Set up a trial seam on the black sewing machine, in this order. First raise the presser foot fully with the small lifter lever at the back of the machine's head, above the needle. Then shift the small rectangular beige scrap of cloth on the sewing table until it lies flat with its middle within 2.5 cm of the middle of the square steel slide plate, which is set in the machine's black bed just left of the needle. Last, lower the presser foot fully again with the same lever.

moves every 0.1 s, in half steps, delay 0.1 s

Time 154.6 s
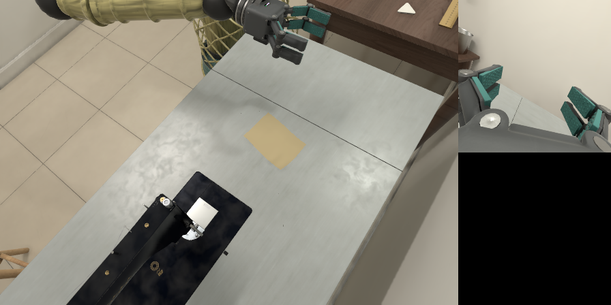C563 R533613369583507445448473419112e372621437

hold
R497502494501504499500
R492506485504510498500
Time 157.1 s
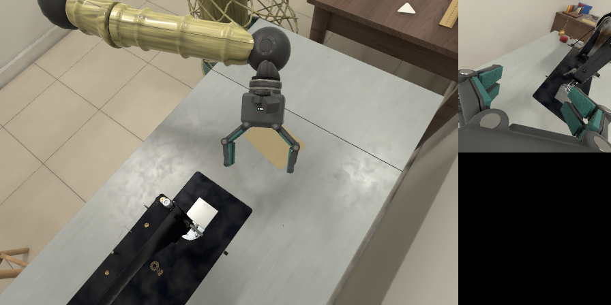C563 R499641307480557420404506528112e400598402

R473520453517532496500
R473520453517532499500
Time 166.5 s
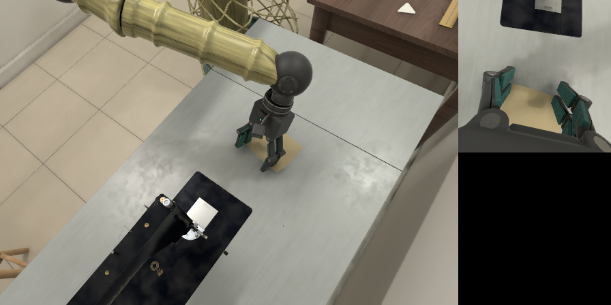C563 R499668332468591472434500575080e411582395

R454504458496492504500
R451504455495488506500
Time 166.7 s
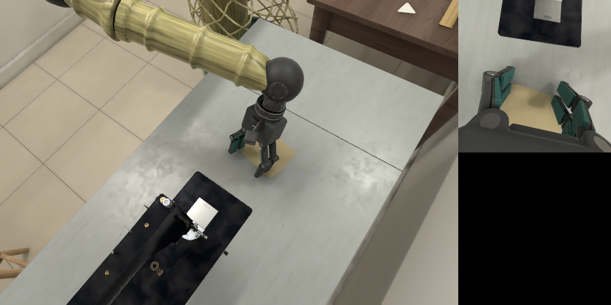C563 R494667328468590470432500573080e408586397

R451504455493486507500
R451504455492486509500
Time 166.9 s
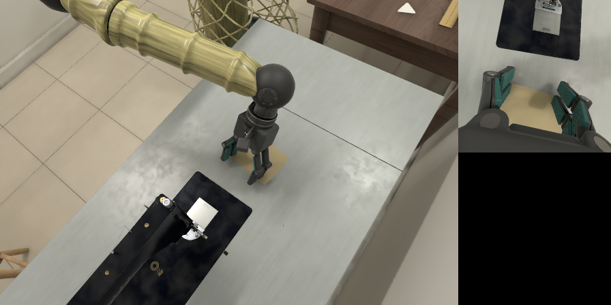C563 R488667322468589467428500569080e404590399

R454504455489488509500
R453504454489488509500
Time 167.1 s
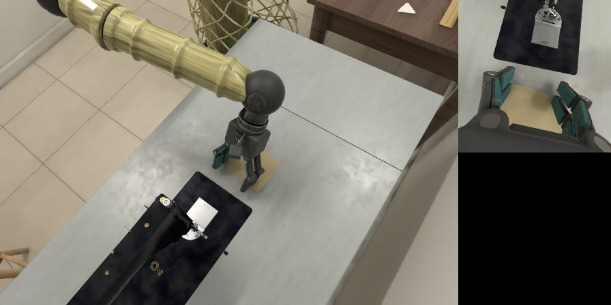C563 R485667319468587464425500566080e402595401

R454504452488490510500
R455504451488492510500
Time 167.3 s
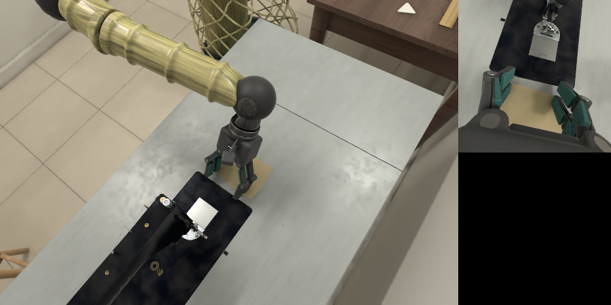C563 R480667314467585459423500563080e400598403

R458504451486496512500
R457502449485498513500
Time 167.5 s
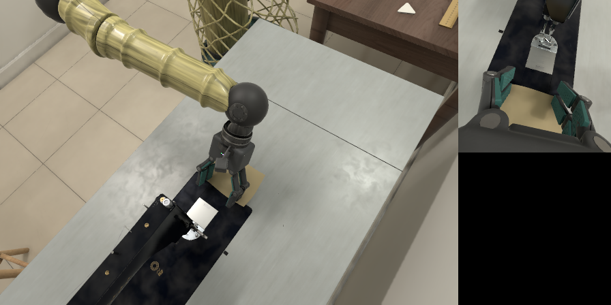C563 R475667309465582455421500561080e399599403

R458502448484498512500
R460502449484498512500
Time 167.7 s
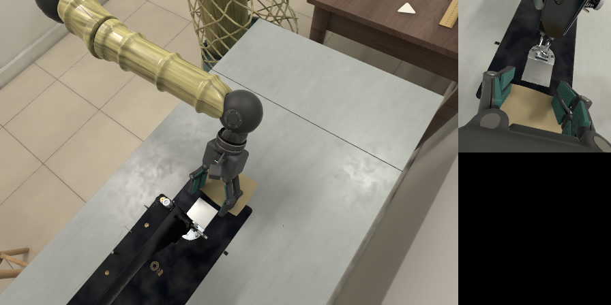C563 R471667303462578450421500561080e399599403

R461502451482500513500
R466504455484500512500
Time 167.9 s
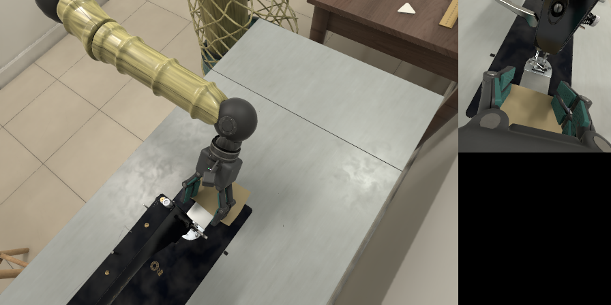C563 R466667297458572445421500561080e400598403

R470504462486500512500
R476504473489500509500
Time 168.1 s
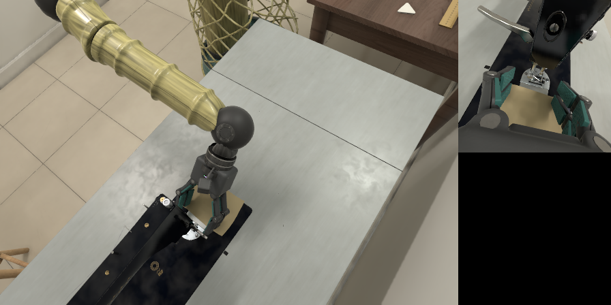C563 R463666294456569442421500561080e401596402

R482504481492500506500
R491502492
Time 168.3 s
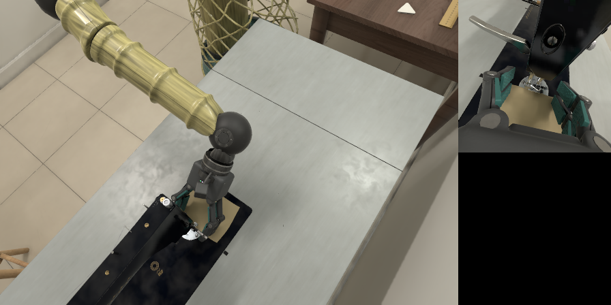C563 R461666291454565440421500561080e401596402

R497500497
R500496500
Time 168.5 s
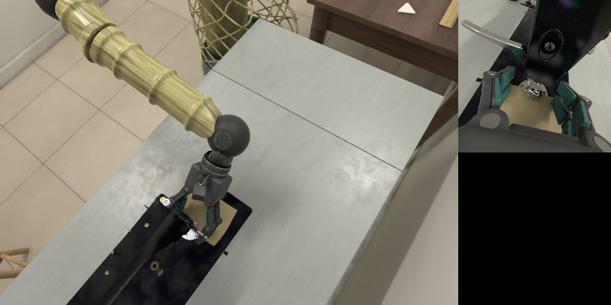C563 R461666290454564439421500561080e401596402

R501490501
R506478505500500500500
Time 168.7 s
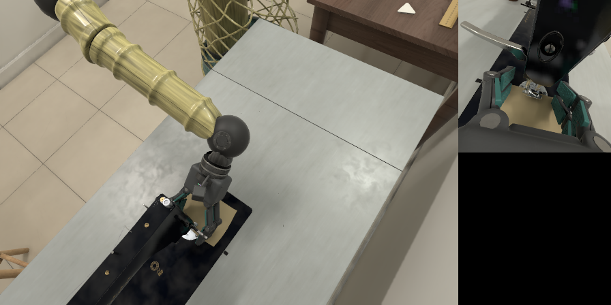C563 R460666290454565439421500561080e401596402

R513466512501500499500
R531460526504500496500
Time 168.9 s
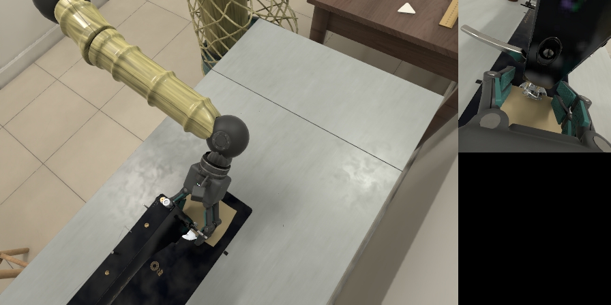C563 R461664290454565440421500561080e400597403

R544460538507500495500
R547460540507500495500
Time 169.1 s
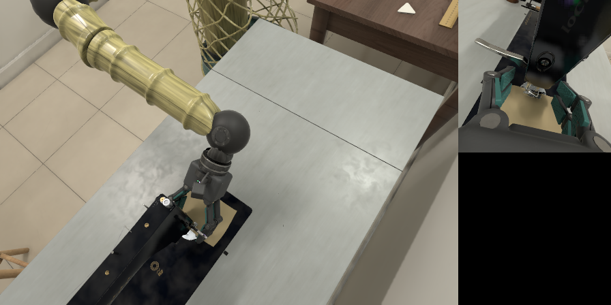C563 R465660293456568442421500561080e400598403

R541464538506500497500
R529474527504500498500
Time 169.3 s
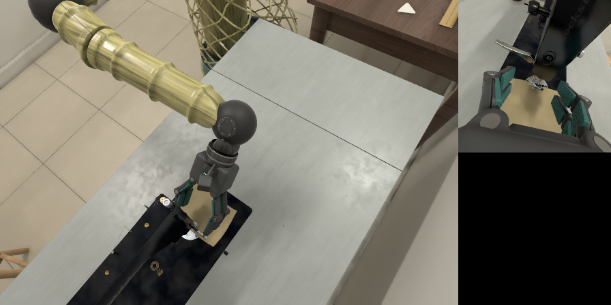C563 R468658295457570443421500561080e400597402

hold
hold
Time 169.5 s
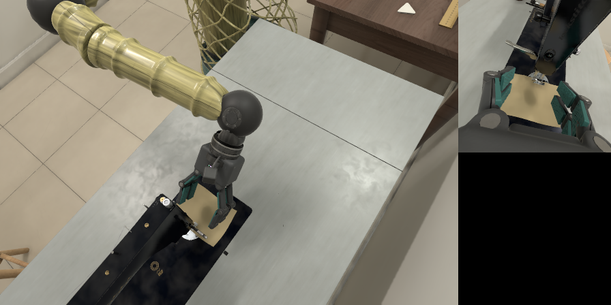C563 R470656297457571444421500561080e400596402

R502500504
hold
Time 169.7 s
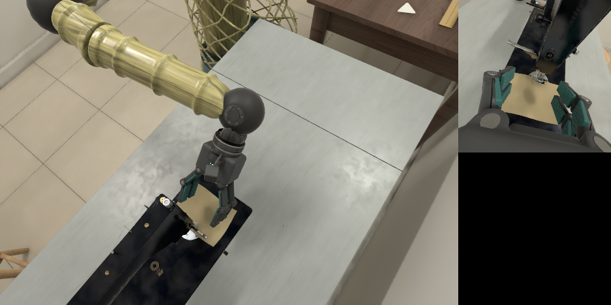C563 R470655298457571444421500561080e400596402

hold
R500506500
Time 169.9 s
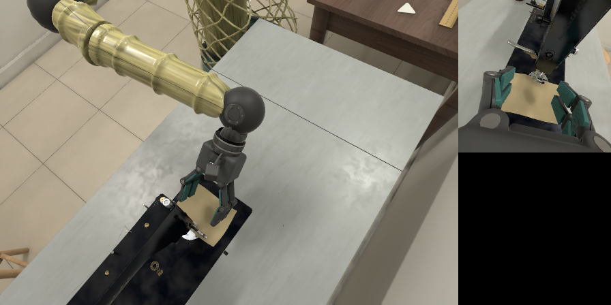C563 R470655298457571444421500561080e400596402

R497508500
R497508500
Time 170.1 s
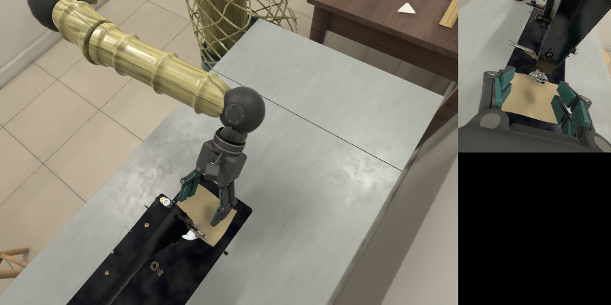C563 R470655298457571444421500561080e400596402

hold
hold
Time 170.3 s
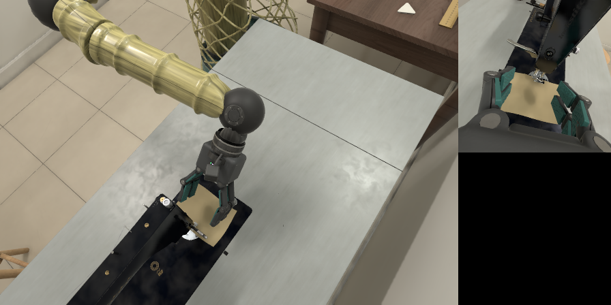C563 R470656298457571444421500561080e400596402

R511486491500500500460
R523466481500500500460
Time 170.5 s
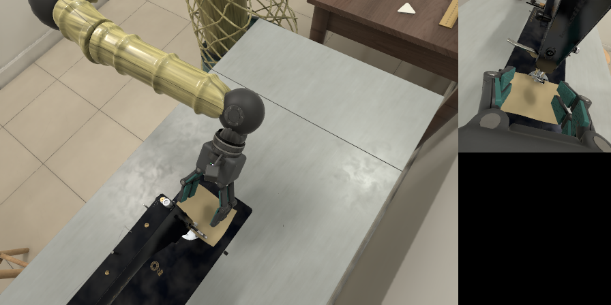C563 R470656298457571444421500561080e401595401

R536446470500500500460
R541438467500500500460
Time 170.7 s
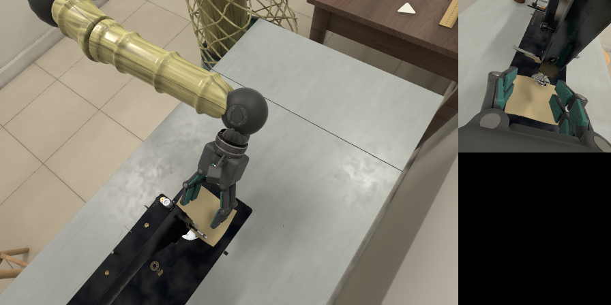C563 R473651295457571444421500561049e405589398

R531446460500500500460
R517464458
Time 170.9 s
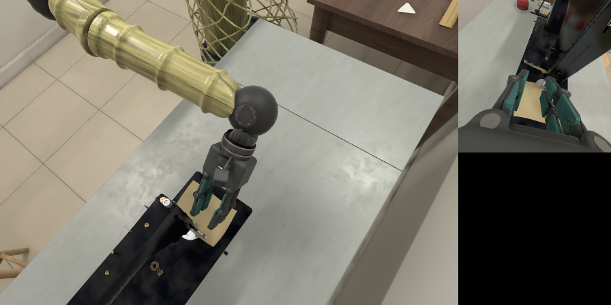C563 R478644289457571444421500561006e410581396

R498490460
R489510468
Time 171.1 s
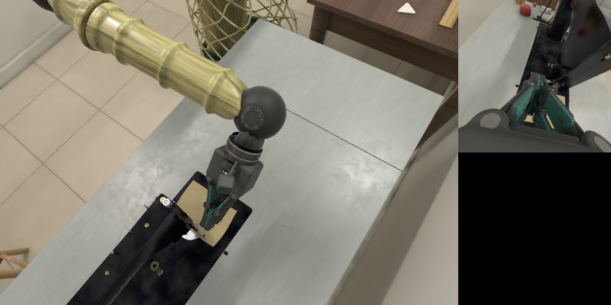C563 R479641285457571444421500561000e413577394

R488528481
R495536493
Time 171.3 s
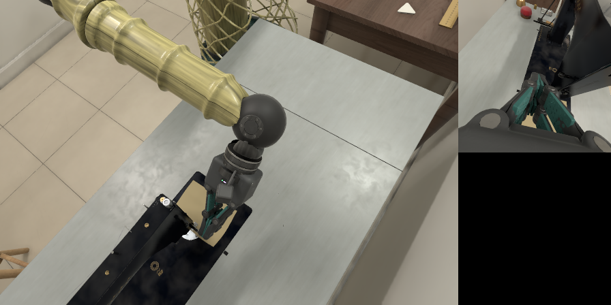C563 R477644282457571444421500561000e415577393

R499542499
R499544501
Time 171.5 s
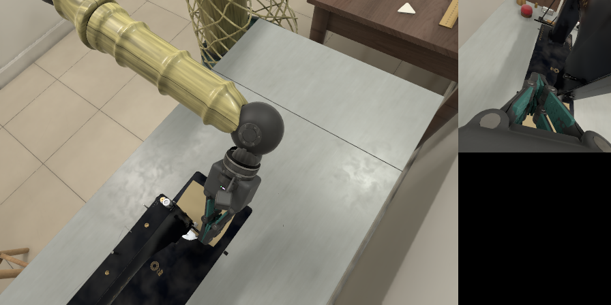C563 R477647282457571444420500561000e416576393

R494544500
R493542499
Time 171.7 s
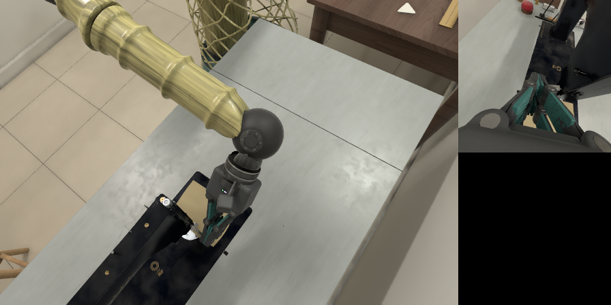C563 R477651282457570444421500561000e417576392

R489540503
R487534505
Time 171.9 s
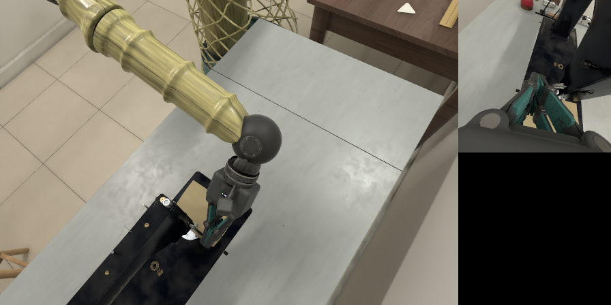C563 R476656281457570444421500561000e417577392

R485530508
R486524509
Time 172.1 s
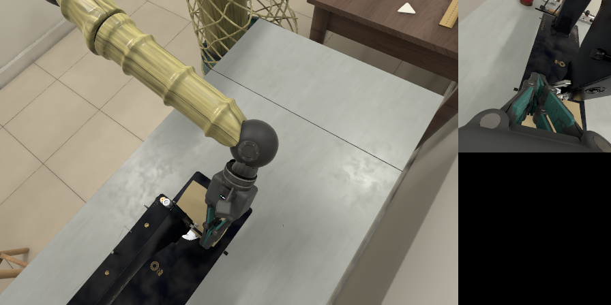C563 R474660282457571444421500561000e416578392

R492512509
R498506509
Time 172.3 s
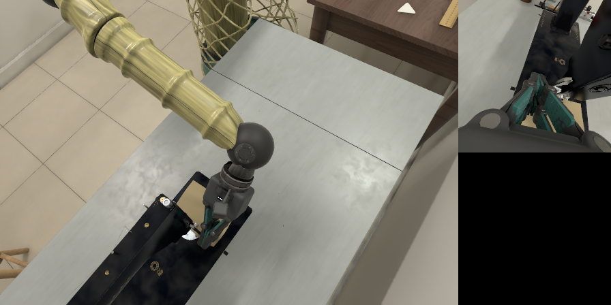C563 R474661282457570444420500560000e415579393

R510496509
R525484512
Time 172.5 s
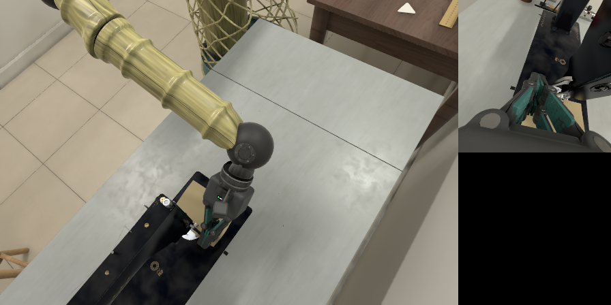C563 R474661282457571444420500560000e416578393

R536468523
R540456534
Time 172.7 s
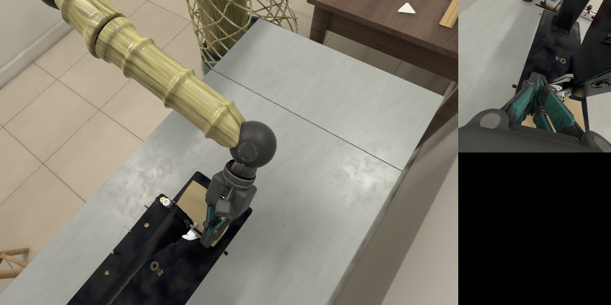C563 R476659283457571444420500561000e417577392

R541452541
R537456539
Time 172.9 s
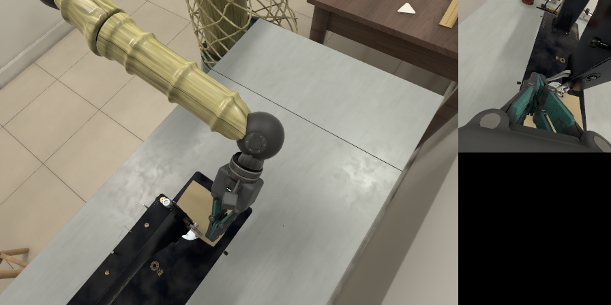C563 R480655287457571444420500561000e416577393

R522472526
R509490511
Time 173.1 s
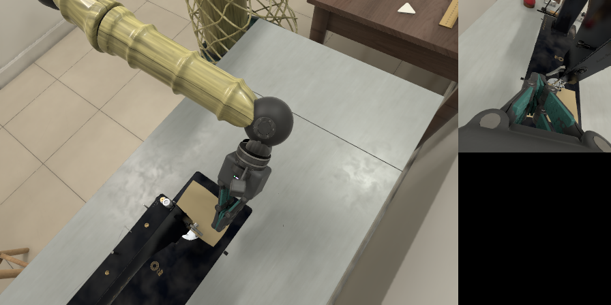C563 R484650291457571444420500560000e416576393

hold
R501502501
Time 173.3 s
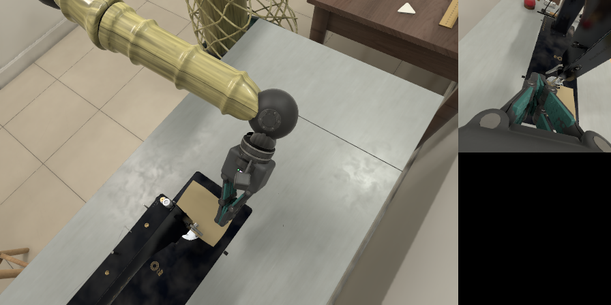C563 R484649291457571444420500561000e416576393

hold
hold
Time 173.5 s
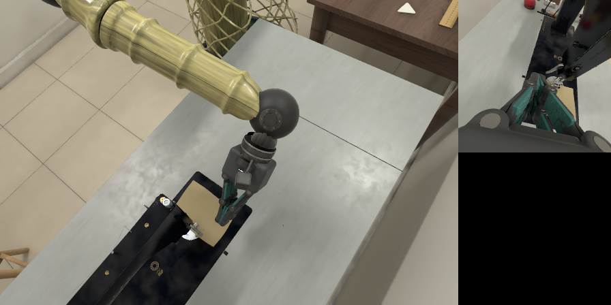C563 R485649291457571444420500561000e416576393

R497502500
hold
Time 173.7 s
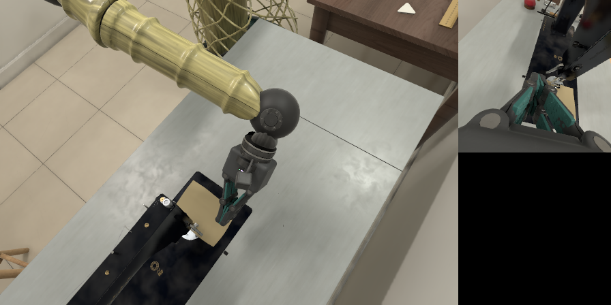C563 R485649291457571444420500561000e416576393

hold
hold
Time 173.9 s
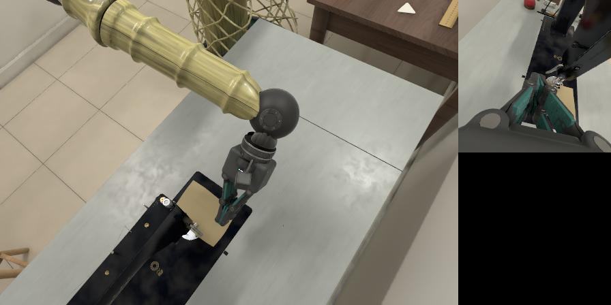C563 R484649291457571444421500561000e416576393

R511486515504500496540
R522470529511500491540
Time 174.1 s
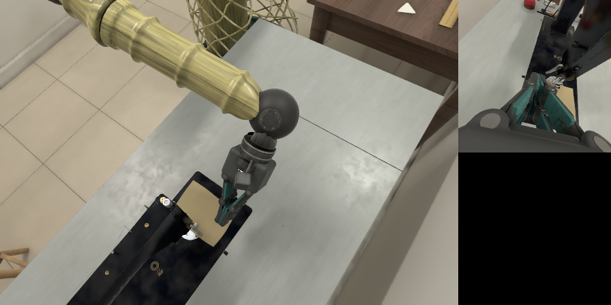C563 R485649291457571444421500561000e416576393

R527462538512500490540
R530462541515500489540
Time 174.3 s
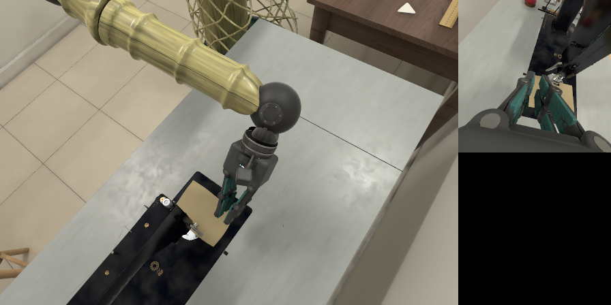C563 R488644296461576448420501561042e414576394

R530462541515500489540
R531458540514500491540
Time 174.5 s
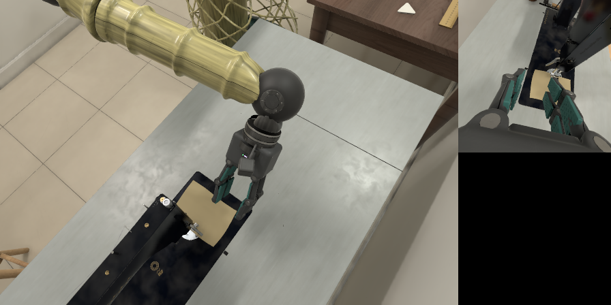C563 R490642299463579452420500561067e413576394

R527466536512500492534
R522474526508502494500
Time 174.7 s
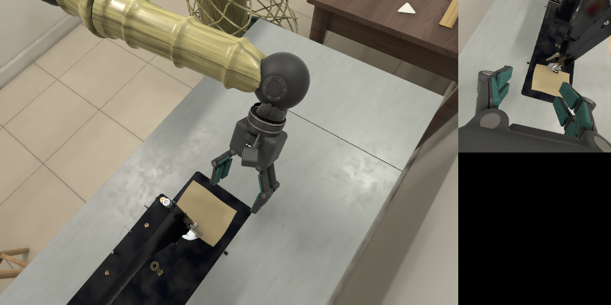C563 R493637303466583455420500560098e413576394

R512488514506502497500
R503498506
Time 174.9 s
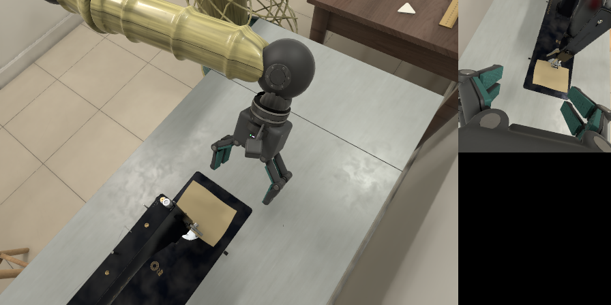C563 R495635305468585458421500561112e414575394

hold
hold
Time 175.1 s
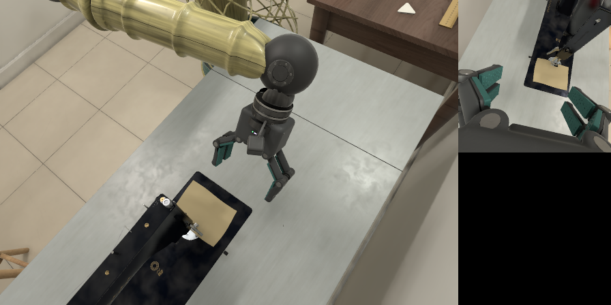C563 R495634305467585458421500561112e414575394

hold
hold
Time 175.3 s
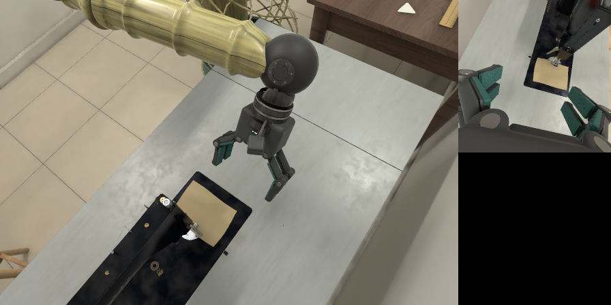C563 R495634305467585458421500561112e414575394

hold
R499504499
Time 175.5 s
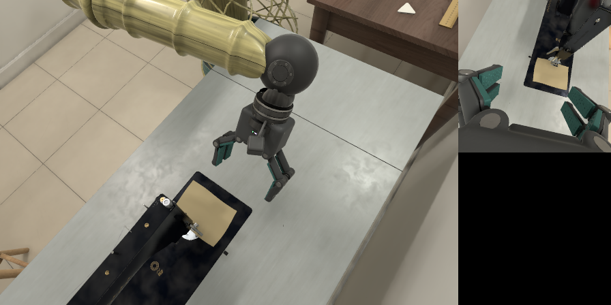C563 R495635305467585458421500561112e414575394

hold
hold
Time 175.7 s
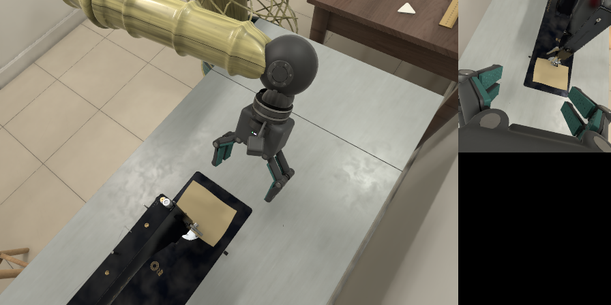C563 R495635305467585458421499561112e414575394

hold
hold
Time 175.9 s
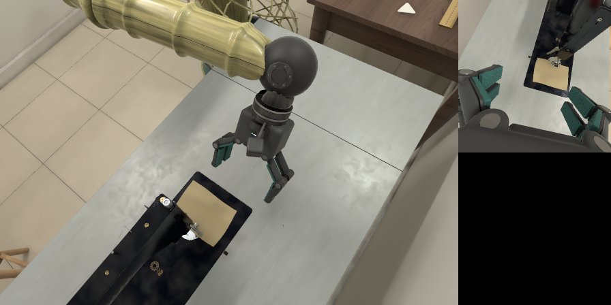C563 R495635305467585458421500561112e414575394

hold
hold
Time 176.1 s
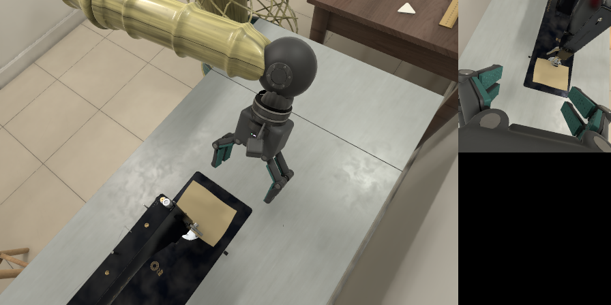C563 R495635305467585458421500561112e414575394

hold
hold
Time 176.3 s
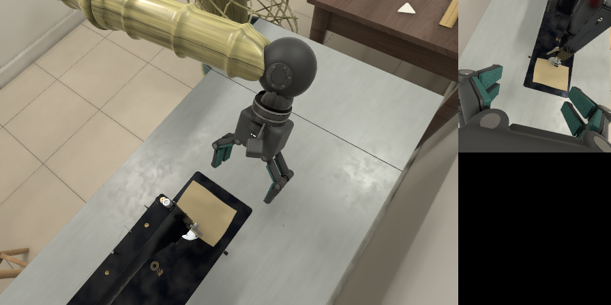C563 R495635305467585458421500561112e414575394

hold
hold
